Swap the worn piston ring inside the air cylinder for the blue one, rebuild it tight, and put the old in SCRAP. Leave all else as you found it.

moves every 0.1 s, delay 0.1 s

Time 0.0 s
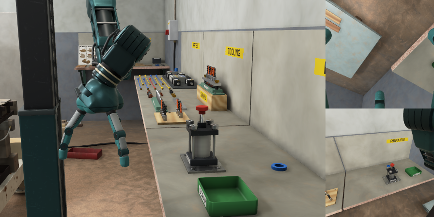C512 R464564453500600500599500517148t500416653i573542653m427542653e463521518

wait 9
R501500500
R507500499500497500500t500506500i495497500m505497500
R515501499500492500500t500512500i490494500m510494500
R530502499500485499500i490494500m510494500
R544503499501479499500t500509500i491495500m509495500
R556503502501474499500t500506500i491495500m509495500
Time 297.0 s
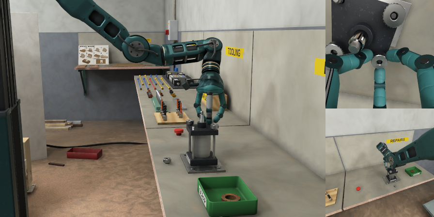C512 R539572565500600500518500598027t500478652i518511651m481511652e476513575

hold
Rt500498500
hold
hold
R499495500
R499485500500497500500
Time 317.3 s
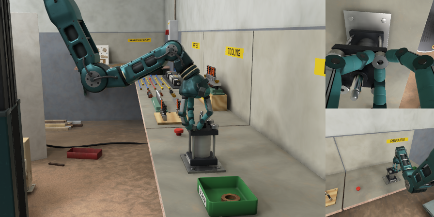C512 R523573547499600500409500541019t500483652i516509652m485509652e446536563

R500499500500516500500
R500499500500513500500
R500499500500508500500
hold
hold
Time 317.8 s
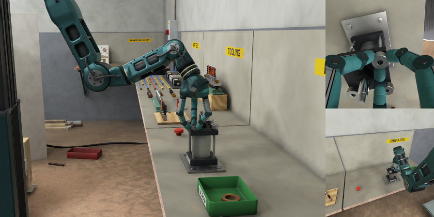C512 R523573547500600500420500560019t500483652i516509652m485509652e447536564

Rt500518491i476486485m523487485
Rt500508497i489494495m510494495
Rt500499500i500500501m499500500
Ri501500500
R500499500t500499499i501501499m499501499
Rt500498499i501501499m499501499
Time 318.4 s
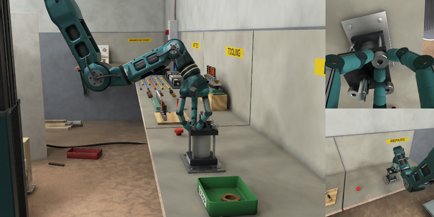C512 R523572547500600500420500560024t500480652i518511653m483510653e447535564

Rt500497499i502501499m498501499
Rt500497500i502501500m498501500
Rt500499500
Rm498501500
R500501500500499500500t500499500
R500501500500486500500t500499501
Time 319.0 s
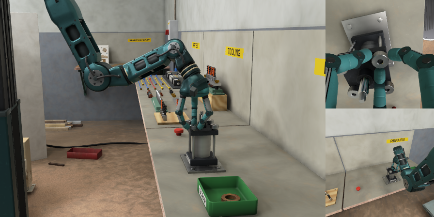C512 R523572547500600500420500560029t500478652i520512652m480511652e447535564

R499500500500471500500
R499500500500474500500
hold
hold
hold
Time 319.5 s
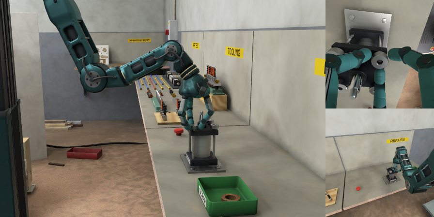C512 R523572547500600500406500533030t500477653i520512652m480512652e445536562

hold
Rt500502500i499499500
Rt500505500i496498500m503498500
Rt500505500
Rt500505500i496498500
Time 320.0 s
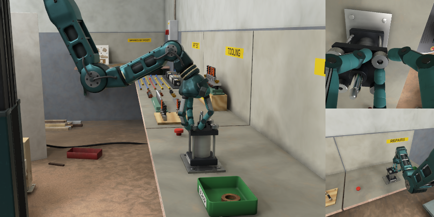C512 R523573547500600500406500533026t500479653i519511652m481511652e445536562

Rt500500499i499500500m503498501
Rm503498501
R500500500t500500499m504498500
Rt500510496i488493494m510494494
Rt500520491i475486485m522487485
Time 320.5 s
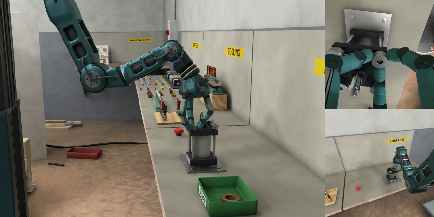C512 R523572547500600500406500533022t500480652i517510653m484509653e445536562

Rt500520490i475485484m523487484
Rt500522488i473484481m526485482
R500499500500504500500
R500499500500509500500t500521489i473484482
R500499500500513500500
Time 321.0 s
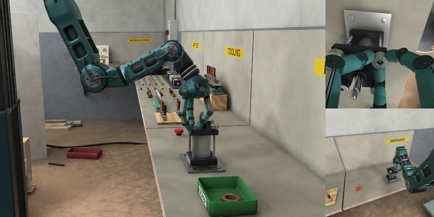C512 R523573547500600500408500539019t500482652i516509652m485509652e445536562

R500499500500516500500
R500499500499516500500
R500499500499513500500
R500499500500508500500
hold
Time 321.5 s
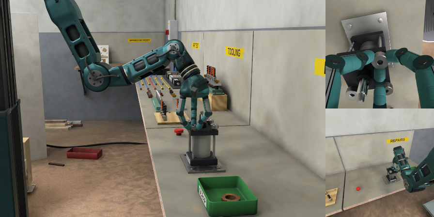C512 R523573547500600500420500560019t500482652i516509652m485509652e447536564

R500499500500501500500
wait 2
Rt500519490i476485484m523486484
Rt500509496i488493494m511493494
Rt500499500i500500501m500500501
R500498500t500499500i501500500m499500500
Rt500498500i501501500m499501500
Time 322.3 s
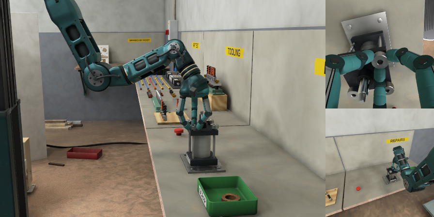C512 R523572547500600500420500560023t500480652i518510653m483510653e447535564

R500500500t500498500i501501499m499501499
Ri502501499m498501499
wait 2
Rt500499500m498501500
Rt500498500
hold
R500500500500499500500
R500500500500487500500i501500500
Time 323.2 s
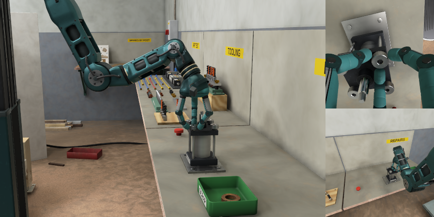C512 R523572547500600500420500560030t500477652i520511652m480512652e447535564

R500500500500471500500
R499500500500474500500
R500500500500487500500
hold
hold
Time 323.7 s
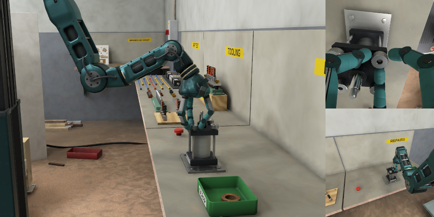C512 R523572547500600500405500532030t500477652i520512652m480512652e445536562

R500500500
Rt500504500i497498500m503498500
hold
Rt500504500
Rt500504500i497498500m503498500
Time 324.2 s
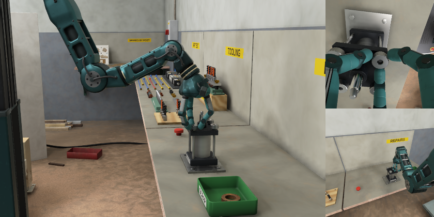C512 R523572547500600500405500533025t500480652i518511652m482510652e445536562

Rt500504500i496498500m503498500
Rt500501499i499499499m501499499
Rt500513494i484491491m516491491
Rt500524486i471483479m529483479
Rt500530481i465480471m535480471
Ri466480472m534480472
R500499500500504500500t500528482m534481473
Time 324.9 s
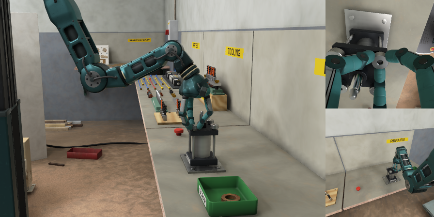C512 R523573547500600500405500533019t500483651i516509651m485509651e445536562

R500499500500509500500
R500499500500513500500
R500499500500516499500
R500499500500516500500
R500499501500514500500
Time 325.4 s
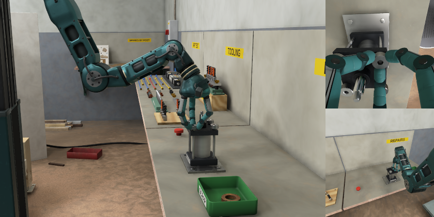C512 R523573547500600500414500551018t500483651i516509651m485509651e446536563

R500499501500509500500
R500499500500504500500
hold
hold
Rt500519490i476486485m524487485
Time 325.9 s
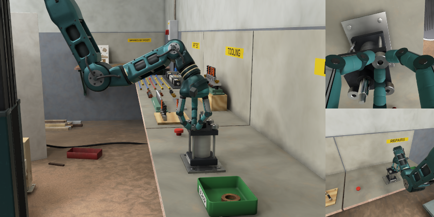C512 R523573547500600500420500560018t500483651i516509651m485509651e447535564

Rt500505498i494496497m506496497
Rt500499500i501500500m499500500
R500499501t500499500
Rt500499499i501501499m499501499
Rt500499499
Rt500499499i501500499m499501499
Rm499501500
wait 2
R500500500500495500500
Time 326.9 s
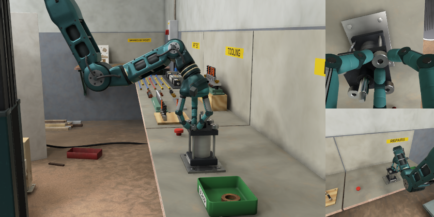C512 R523572547500600500420500560026t500479651i519511651m482511651e447535564

R499501500500479500500
R499500499500470500500
R500500499500479500500
Ri499499500
hold
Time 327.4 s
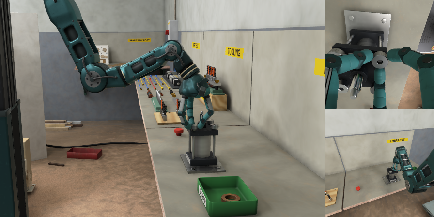C512 R523572547500600500405500533026t500479651i519511651m482511651e445536562

hold
Rt500501502i500500502m500500502
Ri503502502m501499502
Rt500502501m502499501
Rt500505500i502501500m504498500
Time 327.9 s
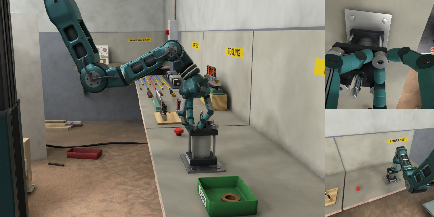C512 R523572547500600500406500533026t500480653i520511653m482511653e445536562

Rt500501500m505497500
Rt500503499i496498499m503498499
Rt500512493i483490492m516491491
Rt500518490i477487487m521488485
R499500499500501500500t500515492i483490490m518490488
R499499499500506500500t500517491i480488488m521488486
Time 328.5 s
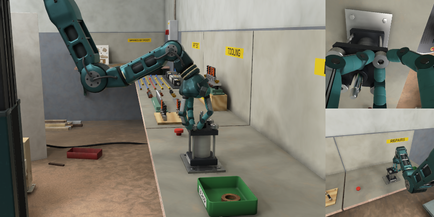C512 R524573547500600500406500533020t500483652i518510651m485509652e445536562

R499499500500511500500t500520489i476486485m524486483
R499499500500515500500t500523487i473484482m528484480
R499499499500517500500t500521488i476486484m525485483
R499499500500515500500t500522488i475485484
R499499500500511500500t500523487i473484482m527484481
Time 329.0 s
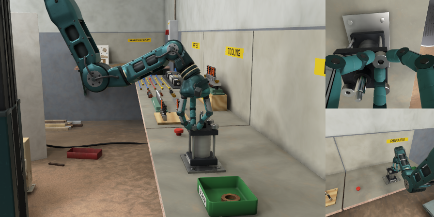C512 R524573547500600500416500554019t500483652i517510651m485509651e446536563

R499499500500506500500t500521489i476486485m524485484
hold
Rt500523487i474484482m527484481
Rt500526484i470482478m530482476
Rt500518490i479488487m521487486
Rt500504498i495497498m505497498
R499498500t500499500i501500500m499500500
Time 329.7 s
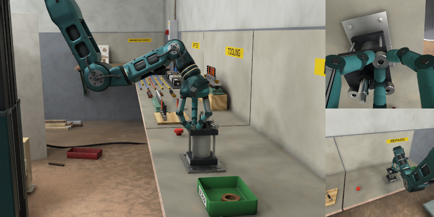C512 R523573547500600500420500560020t500482652i517510651m485509651e447536564

Rt500499500i501501500m499501500
Rt500499500i502501500m499501500
Rt500498500i502501500m499501500
hold
Rt500499499i500500499m499501499
Rt500499500i499499500
Rt500498500m498501500
R500501500500495500500i500500501m498501501
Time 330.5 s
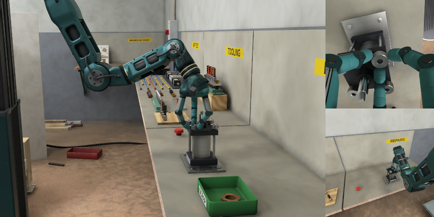C512 R523572547500600500420500560027t500478652i519511651m482510651e447535564

R500501500500480500500i501501501m498501501
R499500499500470500500
R500500499500479500500
hold
hold
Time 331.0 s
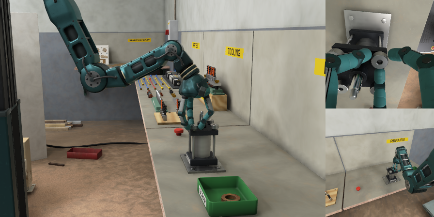C512 R523572547500600500405500533030t500477652i520512652m480511652e445536562

hold
hold
Rt500503500i497498500m503498500
Rt500504500i496498500m504498500
Rt500504500
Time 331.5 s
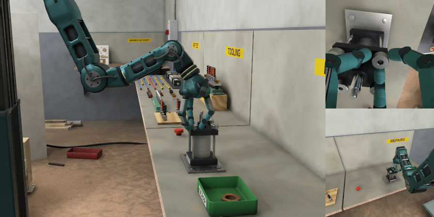C512 R523572547500600500406500533028t500478652i519511652m481511652e445536562

Rt500504500i496498500m504498500
Rt500504500i501500500m499500500
Rt500501500i497498499m503498499
Rt500513493i482489489m518489489
Rt500524486i469482478m531482478
R500500500500502500500t500529481i464479470m536479470
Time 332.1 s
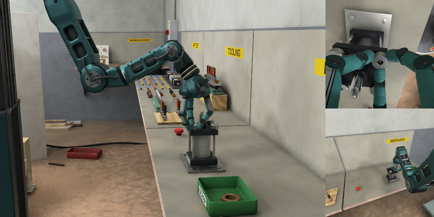C512 R523573547500600500406500533019t500483652i516509652m484509652e445536562

R500499500500506500500
R500499501500511500500i465480471m535480471
R500499500500515500500t500527483
R500499500500516499500
R500500501500497500500
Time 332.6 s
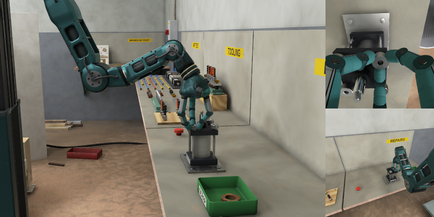C512 R523573547500600500414500550019t500483651i516509651m484509652e446536563

hold
hold
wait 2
Rt500521488i472484481m528484481
R500499500t500507497i489494495m510494495
Rt500499500i500500501m499500500
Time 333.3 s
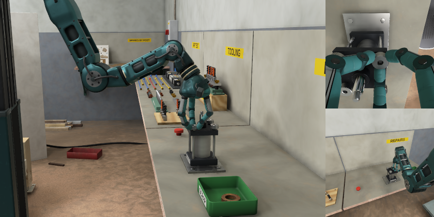C512 R523573547500600500410499543019t500483651i516509652m485509652e446536563

Rt500499500i501500500
Rt500499499i501501499m499501499
Rt500498499i501501499m499501499
Ri501501499
Rm499501500
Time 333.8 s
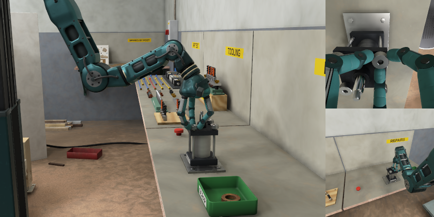C512 R523573547500600500410499543026t500479651i519511652m482510651e446536563

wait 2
R499498500500501500500t500499501
R499489501500503500500t500498501i501501501m498501501
R500478501500505500500t500498501
R500469504500510500500t500498501
R500467508500515500500
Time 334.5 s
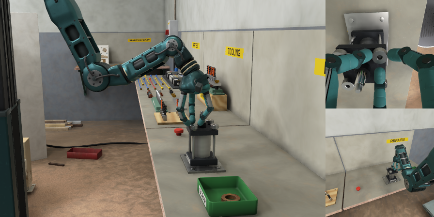C512 R523566547500600500412500548029t500478652i520512652m480511652e449535563

R499472513500517500500
R498480517500517500500
R498490521499517500500
R498498524499518501500
R497509522500518501500
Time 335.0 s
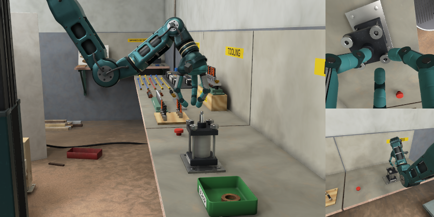C512 R523555556501600500432501573030t500477652i520512652m480512652e454532569

R498518519500517500500
R498527514500516500500
R499532509500516500500
R499530505500512500500
R500523502500508500500
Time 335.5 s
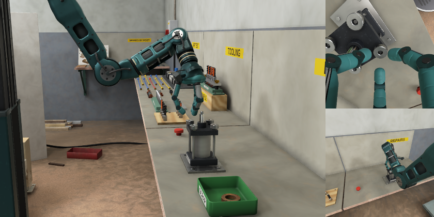C512 R522568564500600500457500590030t500477652i520512652m480512652e452533572

R500513500
hold
hold
hold
Rt500505500i496498500m504498500
hold
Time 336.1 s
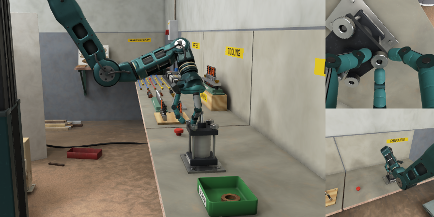C512 R522572564500600500462500592030t500477652i520512652m480512652e452533572

Rt500505500i496498500m504498500
Rt500499500i496497500m504498500
Rt500507497i492496496m507496496
Rt500519490i478487486m522487486
Rt500529483i467481474m533481474
Rt500531481i465480471m535480472
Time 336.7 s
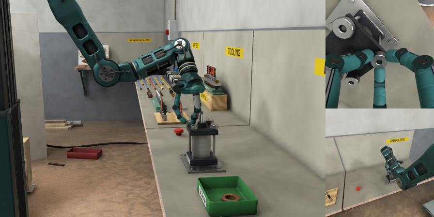C512 R522572564500600500461500592019t500481652i515509652m485509651e452533572

R500499500500503500500
R500499500500508500500
R500499501500514500500
R500499501500518500500
R500499500500519500500
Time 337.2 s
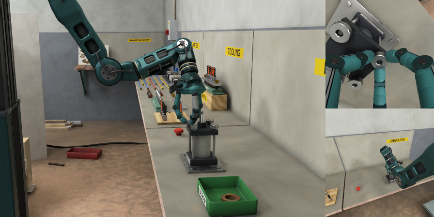C512 R522573564500600500479500598019t500482652i515509651m485509651e455531573

R500499500500520500500
R500499500500519500500
R500499500500516500500
R500499500500510500500
R500499500500505500500
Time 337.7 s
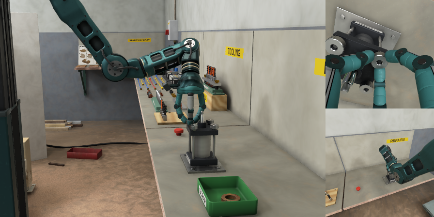C512 R522573564500600500509500600019t500482652i515509651m485509651e459529573

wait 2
Rt500523487i473484480m527484481
Rt500508496i490494495m510494495
R500498501t500499500i501500500m499500500
Rt500499500
R500499500t500499500i501501500m499501500
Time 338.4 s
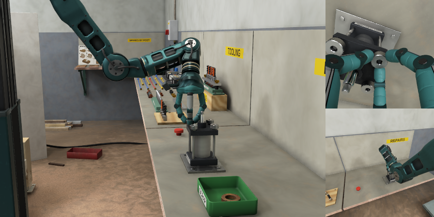C512 R522572564500600500510500599024t500479652i517510652m483510652e459528573

Rt500499499i501501499m499501499
Rt500499499
Rt500499499i501501499
Rt500499500
Ri501501501m499501501
R500501500500497500500t500499501i501501501m498501501
R500501500500486500500t500499501m498501501
R499500500500474500500t500499501i501501501m498501501
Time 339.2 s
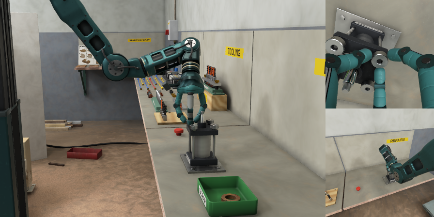C512 R522572564500600500501500600029t500477652i520511652m481511652e458529573

R499500500500469500500
R499500500500470500500
R500500500500481500500
R500500500500493500500
hold
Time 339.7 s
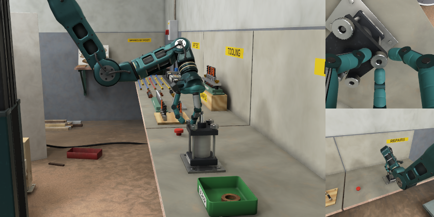C512 R522572564500600500462500592031t500476653i521512653m480512653e452533572

hold
Rt500505500i495497500m504497500
hold
Rt500505500i495497500m505497500
Rt500500499i494497500m505497500
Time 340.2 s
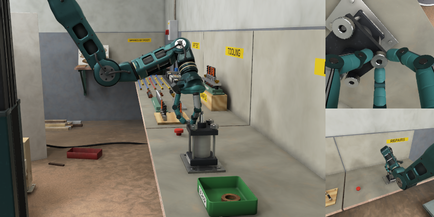C512 R522572564500600500462500593023t500480653i517510653m483510653e452533572

Rt500507497i491495496m508496496
Rt500519490i477487485m522487486
Rt500530483i466480472m533481473
Rt500532480i464479468m535480470
R500499500500503500500t500531481i464479469
R500499500500508500500
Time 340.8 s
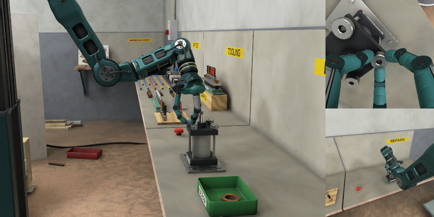C512 R522573564500600500462500593018t500482652i515508652m485509652e452533572

R500499500500513499500i465479470
R500499500500516499500
R500499500500518500500
R500499500500519500500
R500499500500518500500
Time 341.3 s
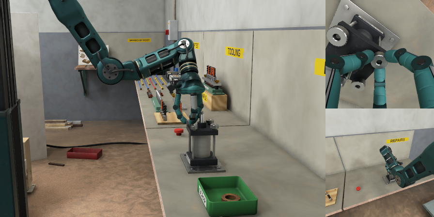C512 R522573564500600500489500599018t500482652i515508652m485509652e456530573

R500499500500515500500
R500499500500511500500
hold
hold
hold
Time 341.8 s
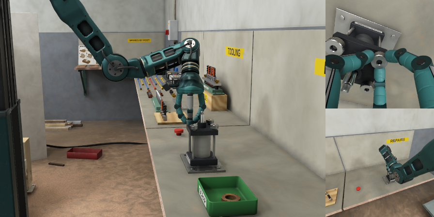C512 R522573564500600499508500600018t500482652i515508652m485509652e459529573

Rt500526485i469482476m530482477
Rt500511495i485491492m514492492
R500498500t500499500i500500501m500500501
Rt500499500i501500500m499500500
Rt500499500i501501500m499501500
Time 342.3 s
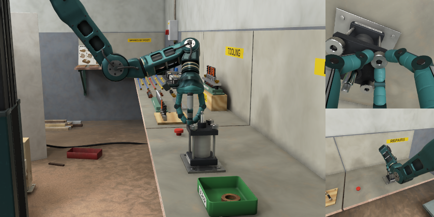C512 R522572564500600500508500600022t500480652i516509653m484509653e459529573

Rt500499500i501501499m499501499
Rt500497499i502501499m498501499
Rm498501499
hold
Rt500500501i502501500m498501500
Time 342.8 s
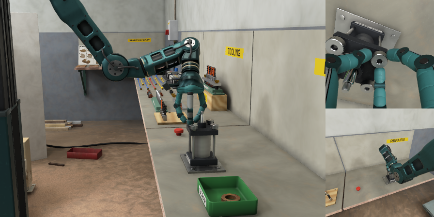C512 R522572564500600500508500600028t500476652i519511652m481511652e459529573

Ri502501500
Rm499501501
R500501500500499500500
R500501500500489500500t500499500
R500500500500476501500
R499500500500469500500
R499500500500468500500
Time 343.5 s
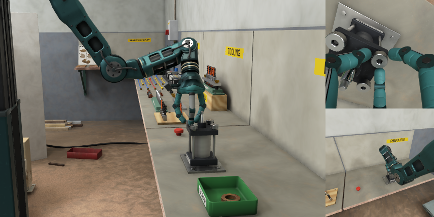C512 R522572564500600500485500599031t500476653i521512652m479512653e455531573

R500500500500478500500
hold
hold
hold
hold
